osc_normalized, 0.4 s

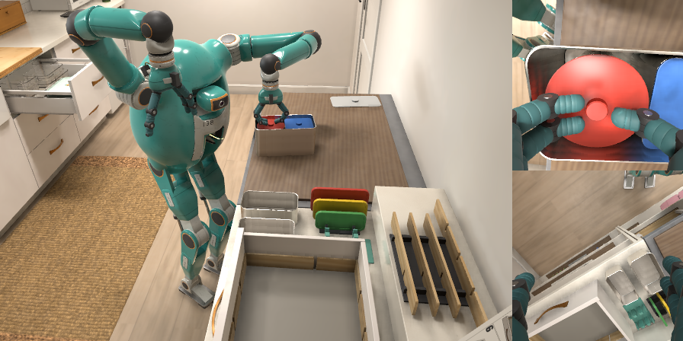R 385 -420 1238, 0 0 -100, 0 100 0, 126, tips 0 -75 146, 12 74 147, -12 74 147. L 330 110 983, 1 0 -100, 79 61 1, 23, tips 0 21 129, 12 -20 131, -12 -19 131. Base. Camera 1164 -1080 1731, -51 66 -55, 80 60 -3

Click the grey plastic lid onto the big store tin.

[0.000, 0.000, 0.000, 0.000, 0.000, 0.000, -1.00, 0.000, 0.000, 0.000, 0.000, 0.000, 0.000, 0.000, 0.000, 0.000, 0.020, 0.115, 0.184, -0.001, -0.001, -0.043, 0.43, 0.000, 0.028, 0.006, 0.000, -0.036, 0.000, 0.000, -0.031, -0.006, 0.000, 0.000, 0.000]
